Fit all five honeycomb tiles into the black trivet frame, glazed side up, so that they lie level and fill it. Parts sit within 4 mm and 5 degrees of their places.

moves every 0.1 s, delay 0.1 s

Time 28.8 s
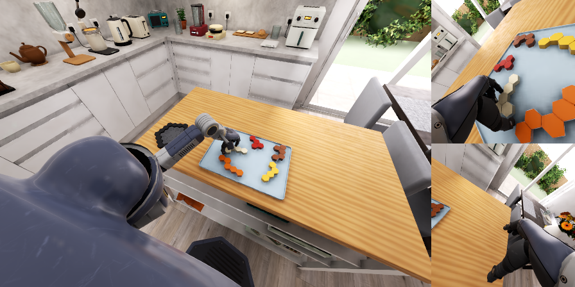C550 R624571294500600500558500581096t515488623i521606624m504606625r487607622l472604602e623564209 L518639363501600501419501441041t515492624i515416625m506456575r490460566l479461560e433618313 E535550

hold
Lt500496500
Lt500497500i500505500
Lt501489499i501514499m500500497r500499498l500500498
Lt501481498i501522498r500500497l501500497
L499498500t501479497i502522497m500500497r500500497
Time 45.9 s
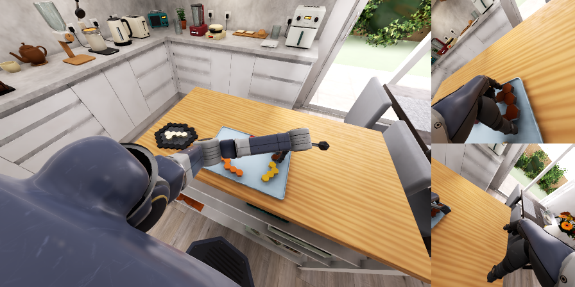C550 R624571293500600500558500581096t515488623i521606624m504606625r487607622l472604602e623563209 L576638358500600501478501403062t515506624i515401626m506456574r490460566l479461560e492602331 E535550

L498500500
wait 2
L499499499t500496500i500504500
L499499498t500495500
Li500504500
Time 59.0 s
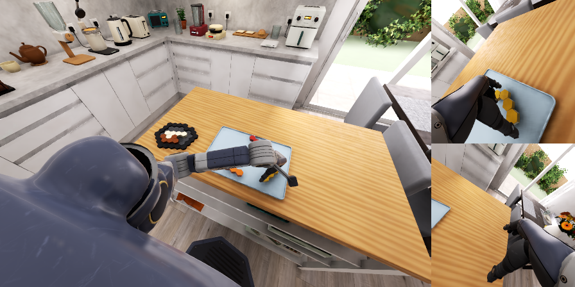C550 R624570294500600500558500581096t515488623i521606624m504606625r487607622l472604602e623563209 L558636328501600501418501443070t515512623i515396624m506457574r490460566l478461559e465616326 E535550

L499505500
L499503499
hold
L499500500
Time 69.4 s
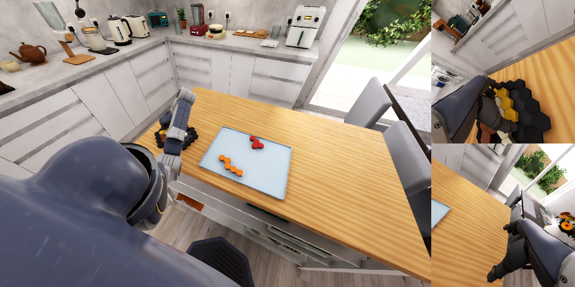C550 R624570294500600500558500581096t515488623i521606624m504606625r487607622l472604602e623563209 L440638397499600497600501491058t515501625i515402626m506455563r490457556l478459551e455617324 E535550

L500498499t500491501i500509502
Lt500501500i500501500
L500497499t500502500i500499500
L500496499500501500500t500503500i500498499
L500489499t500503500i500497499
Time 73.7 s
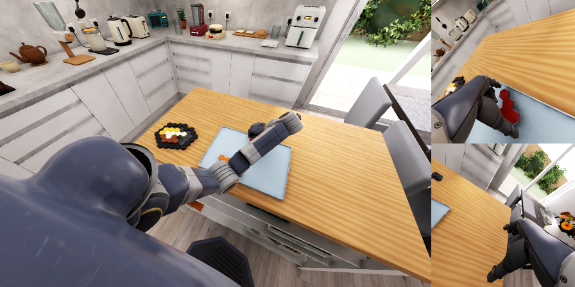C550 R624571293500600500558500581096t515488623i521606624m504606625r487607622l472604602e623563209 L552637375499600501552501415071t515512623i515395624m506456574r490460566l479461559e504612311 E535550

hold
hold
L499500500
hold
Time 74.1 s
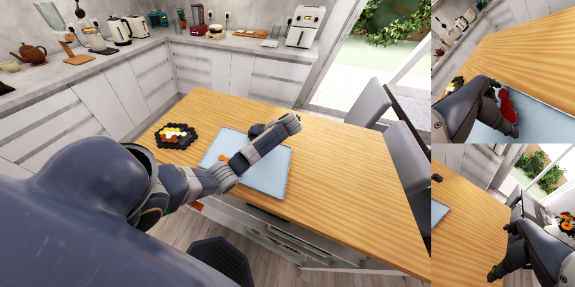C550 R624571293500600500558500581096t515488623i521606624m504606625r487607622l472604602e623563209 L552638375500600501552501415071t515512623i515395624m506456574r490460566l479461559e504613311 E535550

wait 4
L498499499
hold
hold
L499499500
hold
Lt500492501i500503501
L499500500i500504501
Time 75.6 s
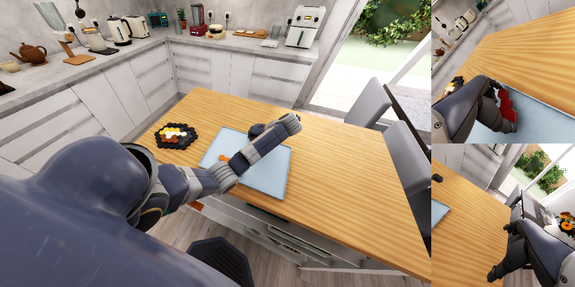C550 R624571293500600500558500581096t515488623i521606624m504606625r487607622l472604602e623563209 L552638375500600501552501415059t515503624i515401626m506456574r490460566l479461559e504613311 E535550

Lt500490502i500506502m500500499r500500498l500500499
Lt500483502i500514503m500500497r500500497l500500497
Lt500482501i500518503l501500497
Li500519503m500500497r500500497
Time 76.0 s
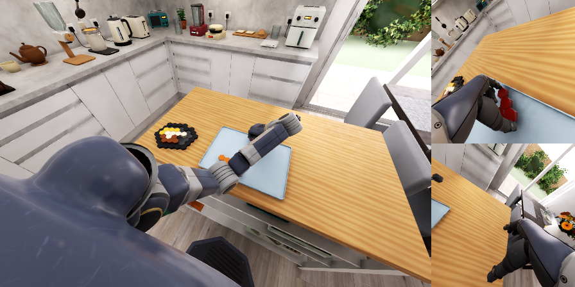C550 R624571293500600500558500581096t515488623i521606624m504606625r487607622l472604602e623563209 L552638375500600501552501415057t515500625i515401626m506456572r490460564l479461558e504613311 E535550

L499499499m500500497r500500497l501499497
L499492499m500500497
L497484500500502500500m500500497r500500497l500500498
L486476501500507500500m500500497r500499497l500500498
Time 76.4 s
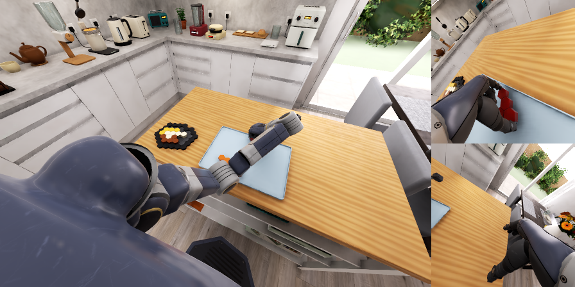C550 R624571293500600500558500581096t515488623i521606624m504606625r487607622l472604602e623563209 L552635375499600501551501414057t515501625i515402626m506456568r490460560l479460554e504612311 E535550

L473473502500512500500
L458479503500516500500t500482501i501517502m500500497r500499498l500499498
L446489504500519501500
L440497504500521501500m500499498r500499498l500499499
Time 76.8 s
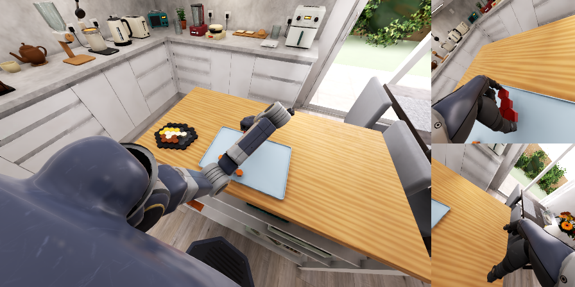C550 R624571293500600500558500581096t515488623i521606624m504606625r487607622l472604602e623563209 L539627376499600501534501406057t515501625i515402626m506456565r490459558l479460552e497617311 E535550

L440499504500521501500
L441499504500521501500
L442500504500521501500t501482501m500499499r499499499l500499499
L442500504500521501500
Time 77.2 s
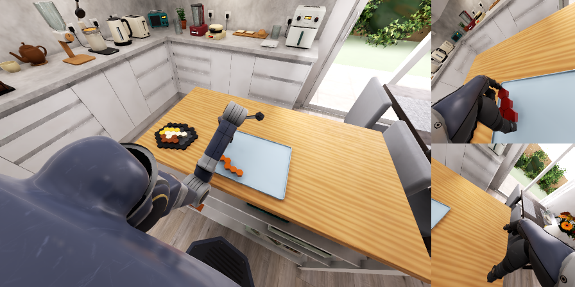C550 R624571294500600500558500581096t515488623i521606624m504606625r487607622l472604602e623563209 L510627379499600501499501400058t515501625i515402626m506455563r490458556l478459551e477628305 E535550

L441500504500520501500
L441500504500520501500
L441500504500521501500
L442501504500521501500
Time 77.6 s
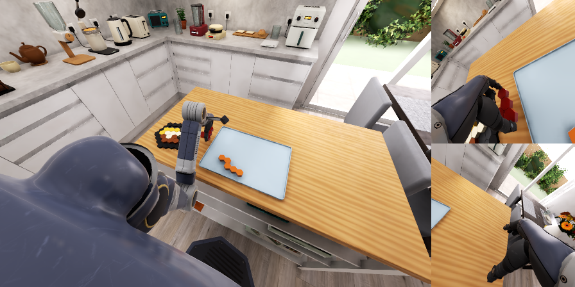C550 R624571294500600500558500581096t515488623i521606624m504606625r487607622l472604602e623563209 L485627381498600502469501405058t515501625i515402626m506454563r490458556l478458551e468630302 E535550

L444502504500520501500
L452505503500518501500
L462507502501515501500
L475510501500510500500
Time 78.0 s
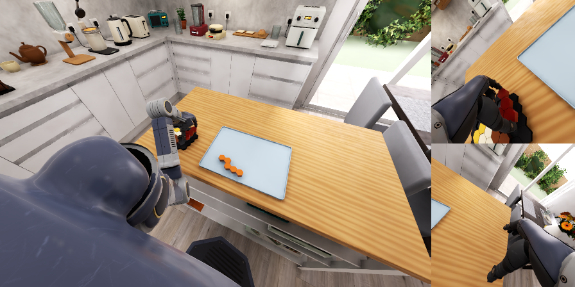C550 R624571294500600500558500581096t515488623i521606624m504606625r487607622l472604602e624563209 L465629383498600503445501416058t515501625i515402626m506454563r490458556l478458551e462629306 E535550

L486510500500505500500
L494506499
hold
hold
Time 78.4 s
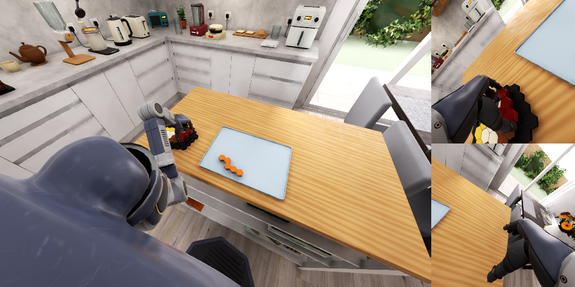C550 R624571294500600500558500581096t515488623i521606624m504606625r487607622l472604602e623563209 L461632383498600503441501419058t515501625i515402626m506454563r490458556l478458551e461629306 E535550

hold
hold
hold
L501499499
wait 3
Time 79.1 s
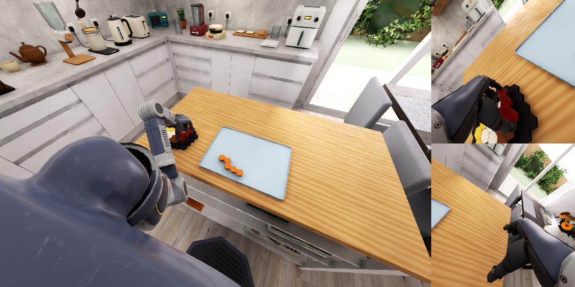C550 R624571294500600500558500581096t515488623i521606624m504606625r487607622l472604602e623563209 L461632383498600503442501419058t515501625i515402626m506454563r490458556l478458551e461629306 E535550

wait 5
L499501497
L498502495499499500500
hold
L499500498
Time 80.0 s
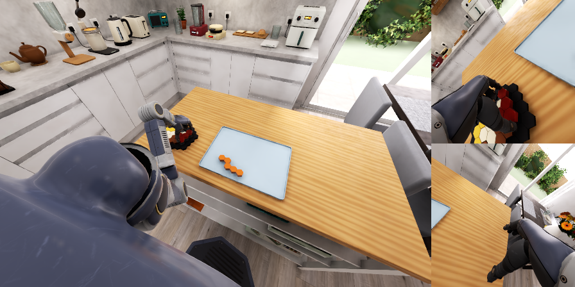C550 R624571294500600500558500581096t515488623i521606624m504606625r487607622l472604602e623563209 L461633382498600502442500418058t515501625i515402626m506454563r490458556l478458551e461629305 E535550

hold
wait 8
L499500500
L499502500
L499504499
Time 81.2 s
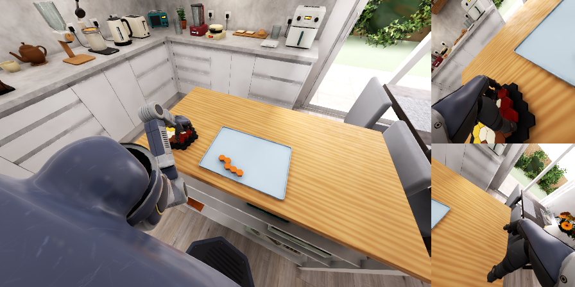C550 R624571294500600500558500581096t515488623i521606624m504606625r487607622l472604602e623563209 L461634382498600502442500418058t515501625i515402626m506454563r490458556l478458551e461629305 E535550

L499504499
L498504500
L498505500
L499505500
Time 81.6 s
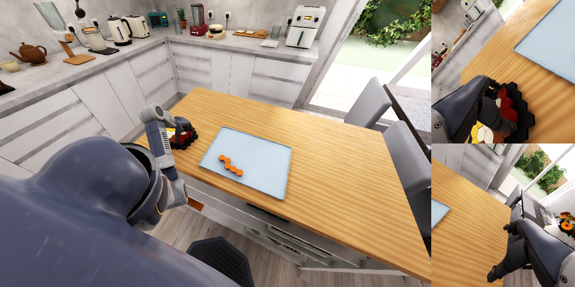C550 R624571294500600500558500581096t515488623i521606624m504606625r487607622l472604602e623563209 L460636382498600502442500418058t515501625i515402626m506454563r490458556l478458551e461630304 E535550

L499505499
L500505499
L500504499
hold
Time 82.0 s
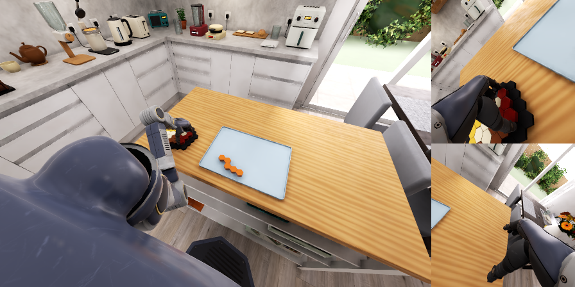C550 R624571294500600500558500581096t515488623i521606624m504606625r487607622l472604602e623563209 L460637382498600502442501418058t515501625i515402626m506454563r490458556l478458551e461630303 E535550

hold
hold
hold
L499499499t501491501i500508502
Lt500501500i500501500
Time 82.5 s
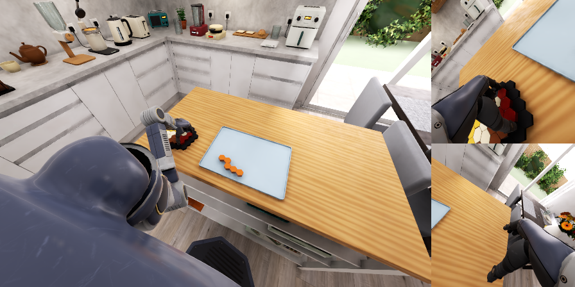C550 R624571294500600500558500581096t515488623i521606624m504606625r487607622l472604602e623563209 L461638382498600502442501418058t515501625i515402626m506454563r490458556l478458551e461631302 E535550

L499498499t500502500i500499500
L500497499t500503500i500498499
L500489499500498500500t500503500i500497499
L502482497500495500500t500507499i500496499m500501503r500501502l500501501
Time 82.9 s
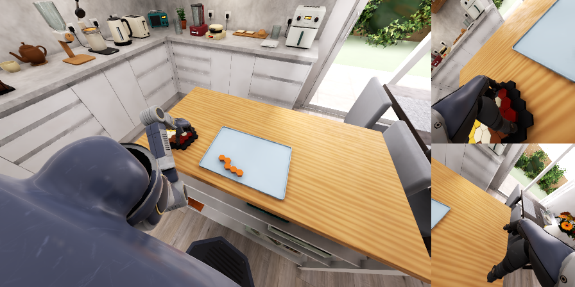C550 R624571294500600500558500581096t515488623i521606624m504606625r487607622l472604602e623563209 L461637382498600502442500418062t515504625i515401626m506454563r490458556l478458551e461630302 E535550

L513479489500487499500t500507499i500494498m500501506r500502506l501503503
L525480480500478499500r500501505l501502505
L533486473499473500500i500496499m500500506r500501503
L538493470499471500500m500500505r500500502l500500502
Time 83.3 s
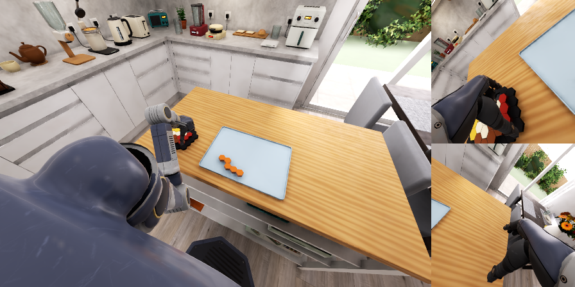C550 R624570294500600500558500581096t515488623i521606624m504606625r487607622l472604602e624563209 L468629376498600502464501407069t515511623i515398625m506456568r490459561l479461555e464631300 E535550

L540497469500470499500m500501505r500500502l500499503
L540499469500470499500r500500502
L539500468500470499500r500500502
L536500470500471499500r500500502l500500501
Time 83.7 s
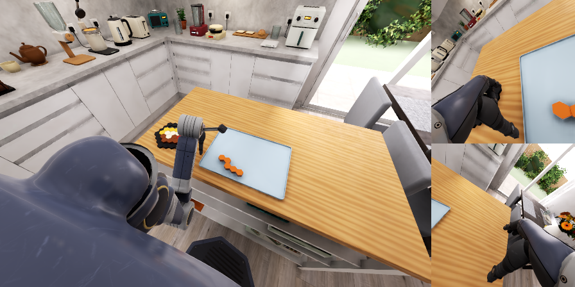C550 R624571294500600500558500581096t515488623i521606624m504606625r487607622l472604602e623563209 L485628363499600501507501400071t515511623i515395624m506457574r490459563l478460558e467634289 E535550

L526500478500478500500r500500502
L517500487500486500500r500500502l500501501
L512500491500490500500
L511499491500491499500e511499503
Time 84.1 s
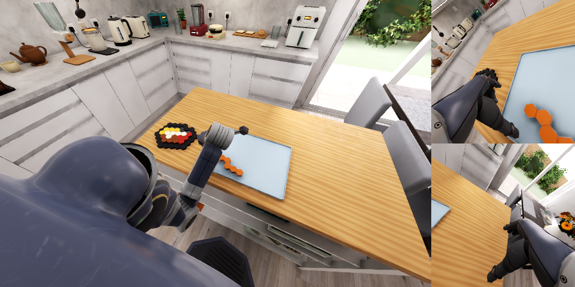C550 R624571294500600500558500581096t515488623i521606624m504606625r487607622l472604602e623563209 L496628354498600501536502407071t515511623i515395624m506457574r490460565l478460559e470634289 E535550

L511499491499491499500l501500501e520498495
L511500490499491500500e527498487
L513500489500490500500e531496481
L515501487500489500500e533495479
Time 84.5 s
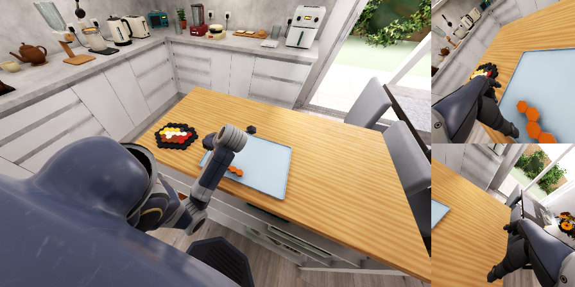C550 R624571294500600500558500581096t515488623i521606624m504606625r487607622l472604602e623563209 L501628350499600501549501413071t515511623i515395624m506457574r490459566l479461560e478633287 E535550

L516501486500488500500e533492478
L516501486500488500500e531490478
L517500486500487500500e530488479
L522502482500483500500e534483475
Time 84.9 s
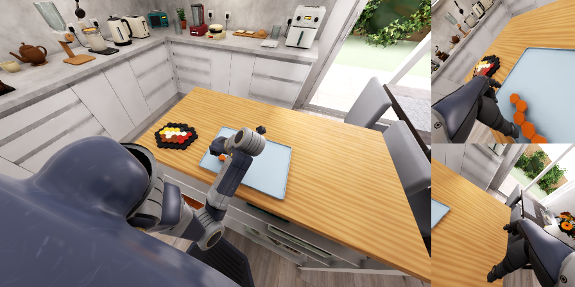C550 R624570294500600500558500581096t515488623i521606624m504606625r487607622l472604602e623563209 L510628344499600501566501425071t515511623i515395624m506457574r490459566l479461560e494629275 E535550

L527505478500479500500e537477469
L522507481500482500500e529479473
L513508488500488500500e518486483
L504506495500494500500e509493492
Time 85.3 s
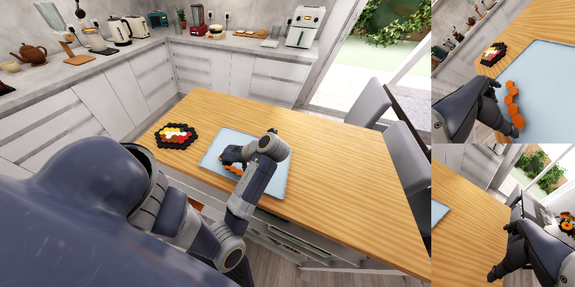C550 R624571294500600500558500581096t515488623i521606624m504606625r487607622l472604602e623563210 L518630337499600501582502443071t515511623i515395624m506457574r490459566l479461560e504622266 E535550

L500502499
hold
hold
L499500500
hold
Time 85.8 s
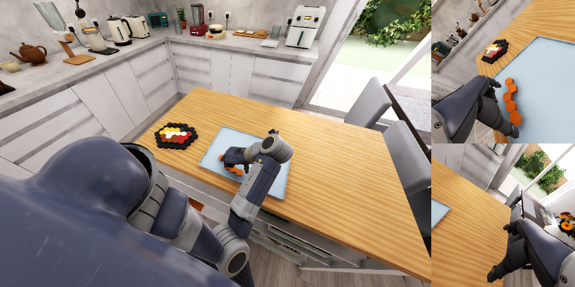C550 R624570294500600500558500581096t515488623i521606624m504606625r487607622l472604602e623563209 L519631336499600501584502445071t515511623i515395624m506457574r490459566l479461560e506620263 E535550

hold
L498500501
hold
L498500500
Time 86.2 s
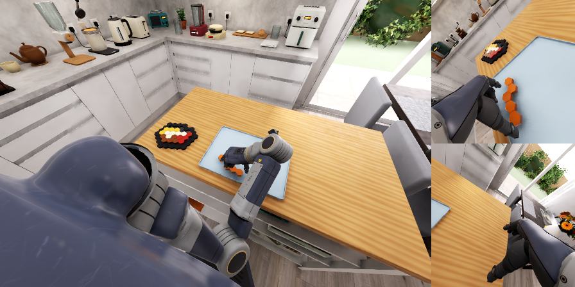C550 R624570294500600500558500581096t515488623i521606624m504606625r487607622l472604602e623563209 L519631336499600501584502445071t515511623i515395624m506457574r490459566l479461560e506620263 E535550

hold
hold
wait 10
L500505500500500499500
L501511500e500499495
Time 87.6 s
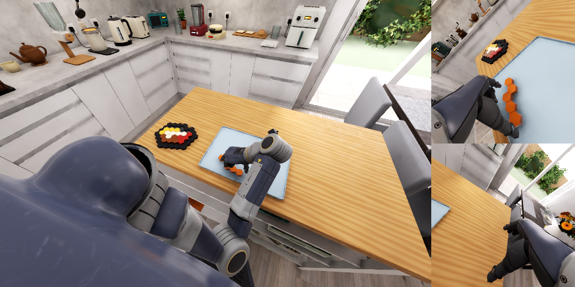C550 R624570294500600500558500581096t515488623i521606624m504606625r487607622l472604602e623563209 L519632336499600501584502445071t515511623i515395624m506457574r490459566l479461560e506620263 E535550

L500513500500499499500e501498493
L500511499e501498494
L499508500e501498495
L499505500e502496495
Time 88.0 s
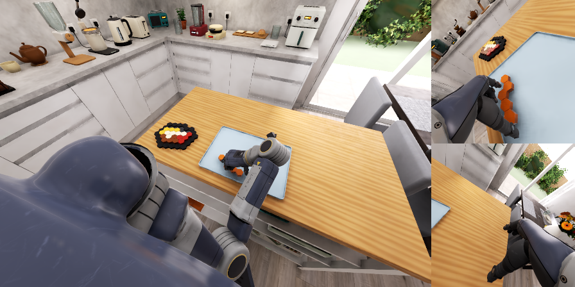C550 R624570294500600500558500581096t515488623i521606624m504606625r487607622l472604602e623563209 L520637336500600501584501446071t515511623i515395624m506457574r490459566l479461560e506620260 E535550

L499502500e503496495
L499501499e504496496
Le505496495
hold
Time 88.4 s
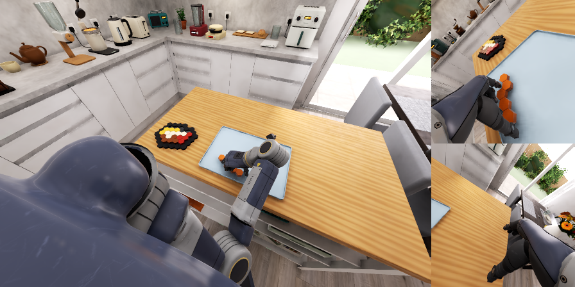C550 R624571294500600500558500581096t515488623i521606624m504606625r487607622l472604602e623563209 L520638336500600501584501446071t515511623i515395624m506457574r490459566l479461560e507619259 E535550

L498500500
hold
hold
hold
hold
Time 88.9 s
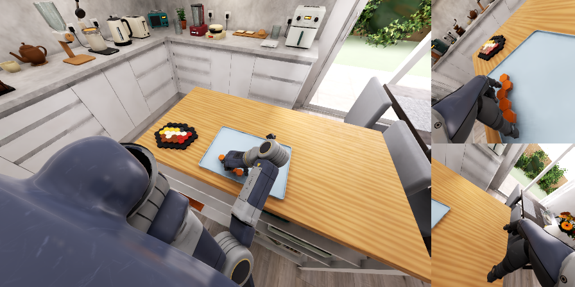C550 R624570294500600500558500581096t515488623i521606624m504606625r487607622l472604602e623563210 L520638336500600501584501446071t515511623i515395624m506457574r490459566l479461560e507618258 E535550

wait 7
Lt500498500i500504501
Lt500491501i500509501
Li500509501
Lt500492501i500507501
Lt500497501i500503501
Lt500491502i500509502m500500499r500500499l500500499
Lt500484502i500516502m500500497r500500497l500500497
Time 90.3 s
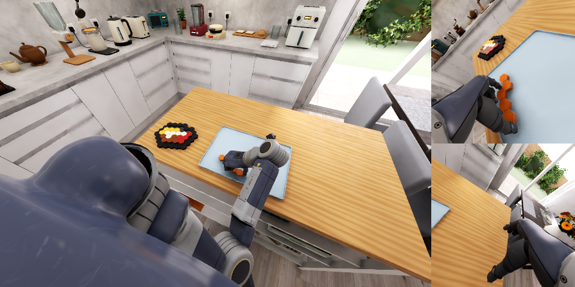C550 R624570294500600500558500581096t515488623i521606624m504606625r487607622l472604602e623563209 L520638336500600501584501446060t515504624i515403625m506457574r490459566l479461560e507618258 E535550

Lt500480501i501520501
Lm500500497r500500497l501500497
Lm500500497r500500497l501499498
Lm500500497l501499498
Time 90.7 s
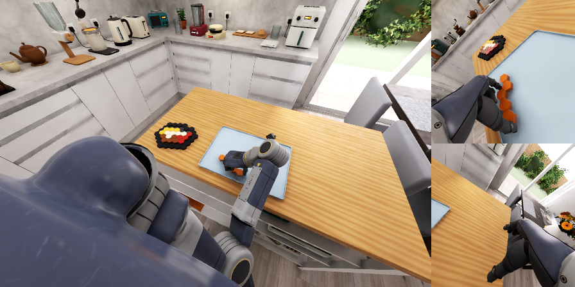C550 R624570294500600500558500581096t515488623i521606624m504606625r487607622l472604602e623563209 L520638336500600501584501446058t515503624i515405625m506457570r490460563l479461556e507618258 E535550

Lm500500497r500500497l500500498
hold
Lm500500497r500499497l500500498
hold
Lt501480501m500500497r500499498l500499498
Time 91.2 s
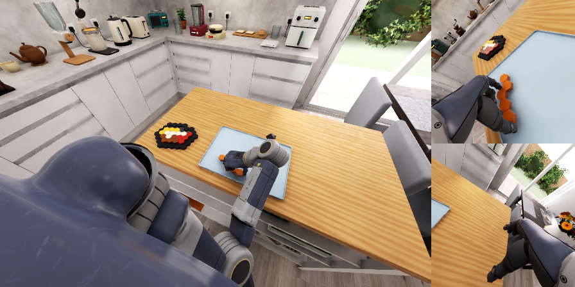C550 R624570294500600500558500581096t515488623i521606624m504606625r487607622l472604602e623563209 L520638336500600501584501446058t515503624i515405625m506456566r490459558l479460553e507618258 E535550

hold
L499494500m500499498r500499498e507492496
L499486500e514485493
L496479502500506500500m500499499l500499499e515483491
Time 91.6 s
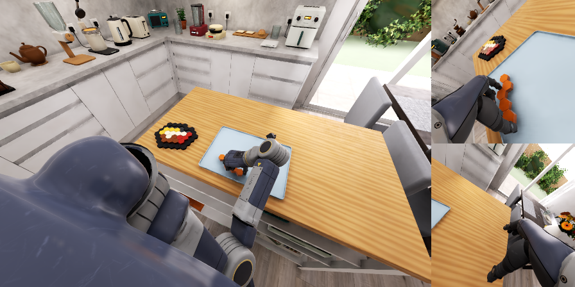C550 R624571294500600500558500581096t515488623i521606624m504606625r487607622l472604602e623563209 L520637336500600501584501446058t515503624i515405625m506456563r490458557l478459552e508617257 E535550

L489476507500514500500e511488491
L481479514500521500500e502498497
L475486520501525500500e493508505
L471492524501528500500e489513510
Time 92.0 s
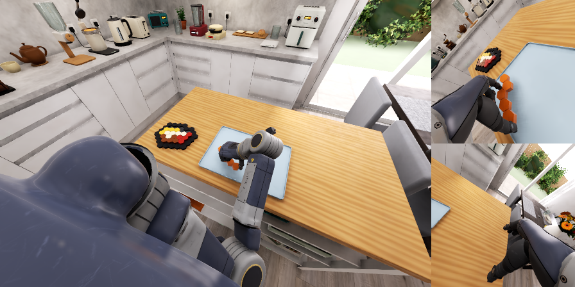C550 R624571294500600500558500581096t515488623i521606624m504606625r487607622l472604602e623563210 L515628341500600500569500428058t515503624i515405625m506455563r490458556l478458551e512613254 E535550

L469496524501528500500e490513514
L470498524501528500500
L470499524501528500500
L470500525501529500500
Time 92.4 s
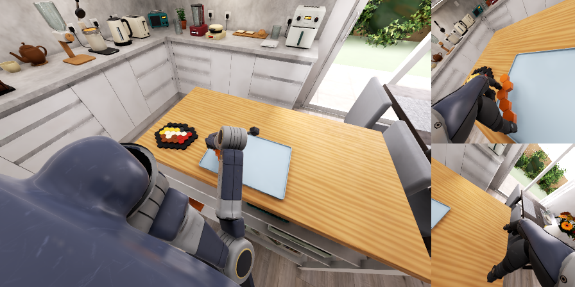C550 R624571294500600500558500581096t515488623i521606624m504606625r487607622l472604602e623563209 L503627352501600501533500406058t515503624i515405625m506455563r490458556l478458551e509618260 E535550

L470500525500529499500
L470500525500528499500
L470500524501528499500
L470500524501529500500
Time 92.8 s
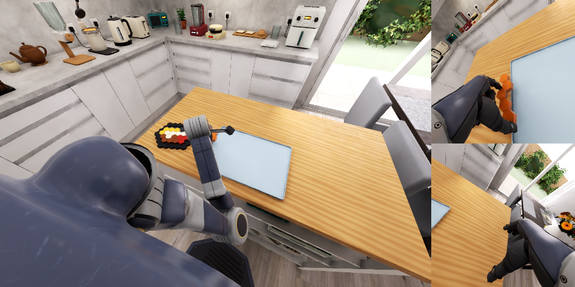C550 R624571294500600500558500581096t515488623i521606624m504606625r487607622l472604602e623563209 L490627363502600500492500400058t515503624i515405625m506455563r490458556l478458551e508620277 E535550

L470500525500529500500
L470500525500528499500
L469499525501528499500e481485558
L469499525501528499500e475483555
